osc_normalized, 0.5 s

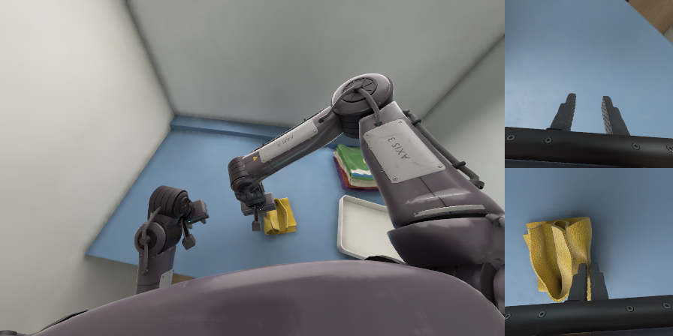R 361 -91 59, 0 -23 -97, 3 97 -23, 4. L 342 143 123, 10 -3 -99, -20 98 -5, 36. Base. Camera 127 -11 688, 59 -9 -80, -16 -99 0

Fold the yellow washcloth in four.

[-0.020, -0.150, 0.287, 0.123, -0.010, -0.041, 0.92, 0.000, -0.002, 0.000, 0.000, 0.000, 0.000, 0.35, 0.000, 0.000, 0.000]
